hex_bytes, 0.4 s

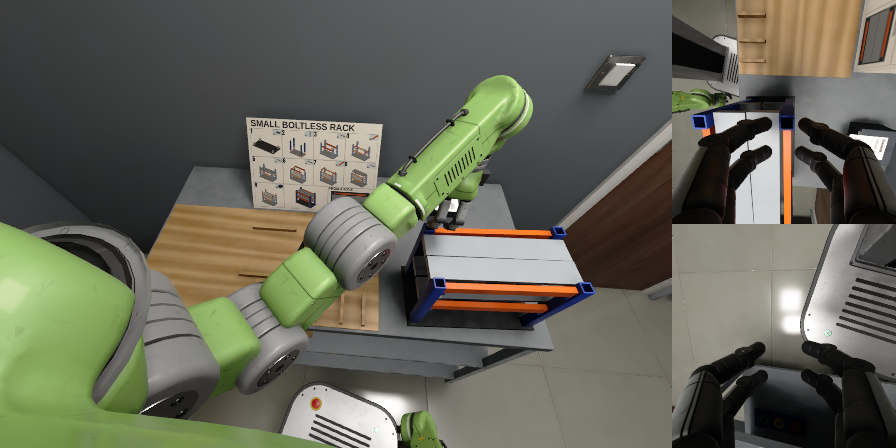R 249 1111 -30, 19 98 -8, -98 19 2, 40, tips 18 -28 147, 18 28 147, -18 28 147, -18 -28 147. L 225 512 382, -8 99 -6, 7 7 100, 28, tips 19 23 146, 18 -21 146, -18 -22 146, -18 21 146. Base. Head 20 55. Camera 1627, 0 82 57, 100 0 0

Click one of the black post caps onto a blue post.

7FF8047FD800800800AF2800800800800800800800800800800800800B31A2BA1B8557F38EBC0580281180D8007DD80E8007DC80E80082180E800800800800800
